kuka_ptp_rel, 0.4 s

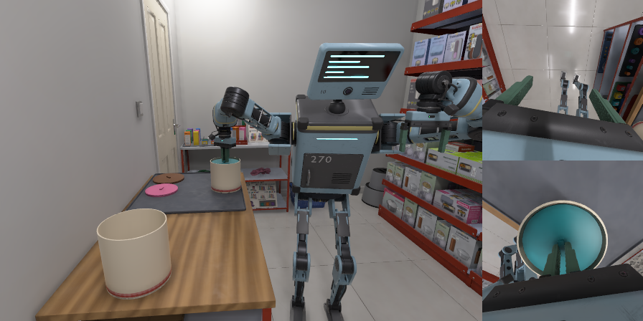R joints 149 26 74 139 70 68 40, 26 -527 162, -1 -1 -100, -43 -90 1, 11. L joints 133 46 -69 111 113 -115 72, 414 219 323, 0 0 -100, 0 -100 0, 110. Torso joints 401. Base. Camera 1338 -254 516, -96 -14 -26, -14 99 -1

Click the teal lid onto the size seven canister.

R: PTP_REL {A1 0.04, A2 0.25, A3 0.41, A4 0.05, A5 0.55, A6 -0.28, A7 -0.23}
R: GRIP(26.8)
L: PTP_REL {A1 0.02, A2 -0.05, A3 -0.01, A4 -0.03, A5 0.00, A6 -0.01, A7 0.03}
